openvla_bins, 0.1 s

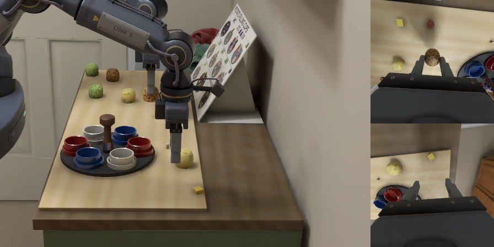R -22 57 1305, -3 92 40, 4 40 -92, 67. L -97 -104 1700, -4 92 40, 4 40 -91, 39. Base. Camera 682, 3 -92 -39

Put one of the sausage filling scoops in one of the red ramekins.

128 128 128 128 128 128 156 127 134 110 128 128 128 87 128 128 128
